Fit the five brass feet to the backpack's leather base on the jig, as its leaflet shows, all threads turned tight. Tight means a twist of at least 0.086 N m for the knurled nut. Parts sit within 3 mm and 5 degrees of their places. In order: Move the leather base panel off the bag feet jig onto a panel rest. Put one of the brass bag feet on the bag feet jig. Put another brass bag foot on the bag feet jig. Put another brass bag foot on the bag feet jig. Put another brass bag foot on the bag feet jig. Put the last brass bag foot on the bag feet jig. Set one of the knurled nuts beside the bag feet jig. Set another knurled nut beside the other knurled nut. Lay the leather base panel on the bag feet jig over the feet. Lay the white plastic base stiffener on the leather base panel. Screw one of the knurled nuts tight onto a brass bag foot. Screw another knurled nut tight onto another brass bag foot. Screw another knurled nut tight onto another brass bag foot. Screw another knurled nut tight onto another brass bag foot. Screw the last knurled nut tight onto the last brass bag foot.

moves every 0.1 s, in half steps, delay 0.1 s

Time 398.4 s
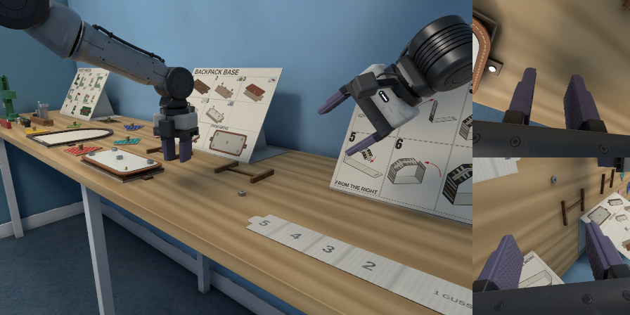C516 R543529383439565546449424539070e648472371 L467558439499600500594501465034e413474391

L561498457499462498500
L561500457500462500500
L565502455500464500500
L569504454500464500500
L573510449500464500500
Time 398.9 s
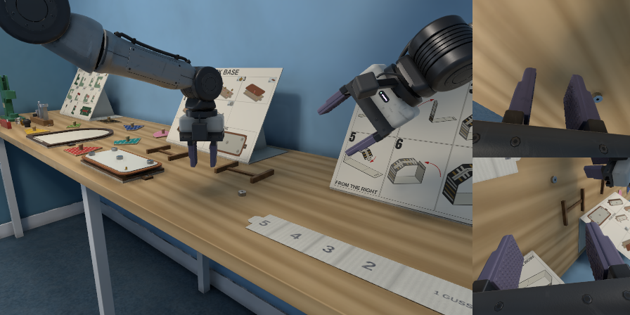C516 R543529383439565546449424539070e648472371 L484558428500600500600500499034e426481379

L577516447500464500500e572520452
L572520452500472500500
L557520461500480500500
L532512478500490500500
hold
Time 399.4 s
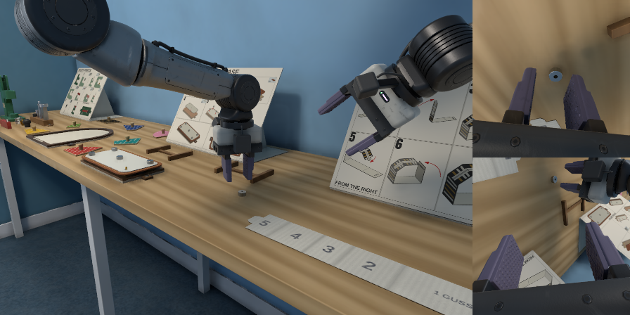C516 R543529383439565546449424539070e648472371 L503562415500600500596500528034e444486367

L498500501
hold
L500504500
L500518500
L500530500
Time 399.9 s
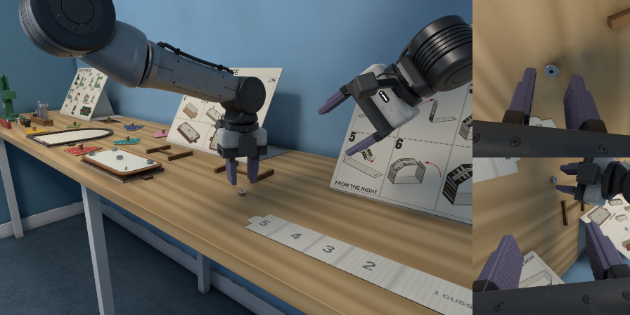C516 R543529383439565546449424539070e648472371 L504563414500600500596500529034e445486366

L500534500
L500530500
L500516500
hold
hold
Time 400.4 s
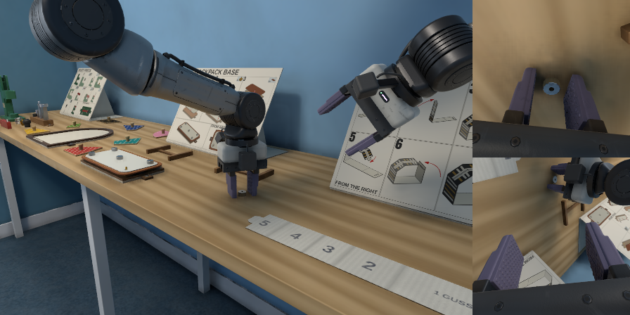C516 R543529383439565546449424539070e648472371 L504570414500600500596500529034e448487368

L500500500500500500475
hold
hold
hold
hold
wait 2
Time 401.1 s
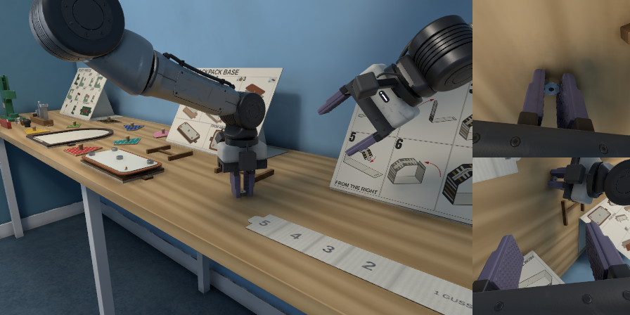C516 R543529383439565546449424539070e648472371 L504570414500600500596500529016e448487368

hold
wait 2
L494466501500498500500
L487436504500494500500
L460438515500482500500e464480486
L435458527501468502500e457478490
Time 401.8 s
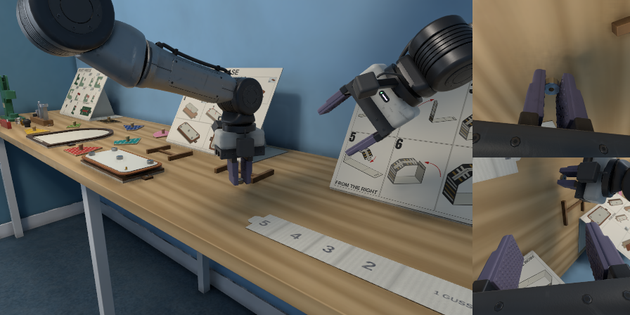C516 R543529383439564546449424539070e648472371 L502561415501600500595499532016e445486366

L420476532500462500500
L418488533500462500500
L420492532500462500500
L422494531501462502500
L420494532501462502500
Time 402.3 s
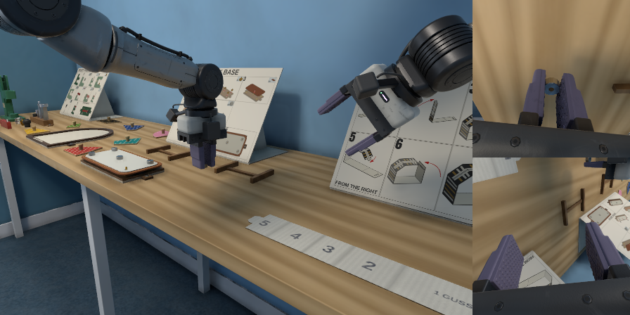C516 R543529383439564546449424539070e648472371 L481556423500600500577500563016e435480363

L420494532500462500500
L418494533500462500500e473486504
L420494532500462500500e476488505
L418496533501462502500e481492507
L415500532501462502500
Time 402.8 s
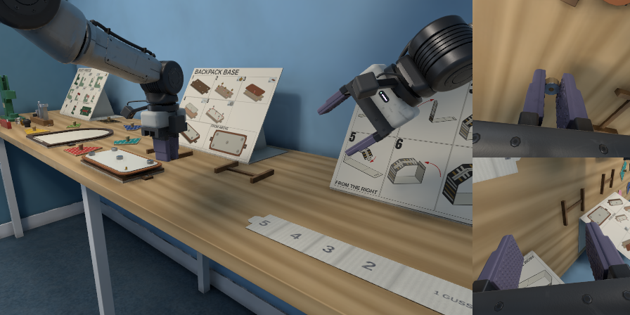C516 R543529383439564546449424539070e648472371 L458555432500600500550500587016e428476363

L408506535500462500500
L405512537500464500500
L415518535500472500500
L433520528500480500500
L463512516
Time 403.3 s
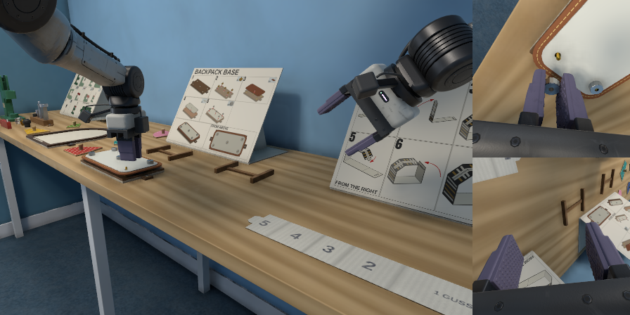C516 R543529383439564546449424539070e648472371 L435558441500600500520500598016e424476367

L489504505501498502500
hold
hold
hold
hold
hold
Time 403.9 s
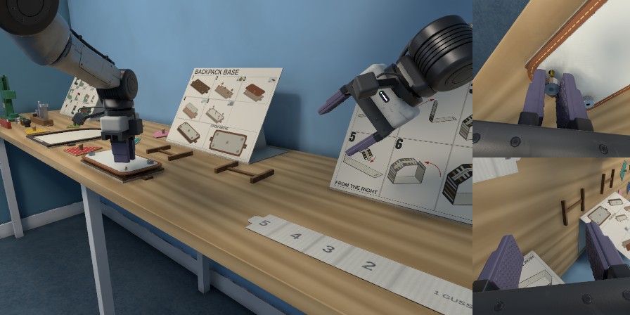C516 R543529383439565546449424539070e648472371 L432559442500600500518500598016e424476369

L500510500
L503520501499498498500
L503518501
L501512502
L498508501
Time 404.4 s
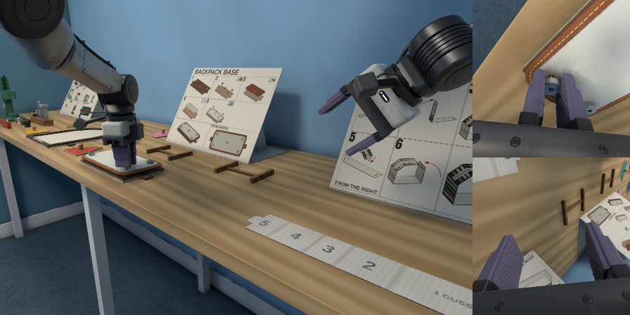C516 R543529383439565546449424539070e648472371 L432562442500600500517500599016e425477370

L500508500
hold
hold
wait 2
L500502500500546500500
L500502500500594500500e436464533
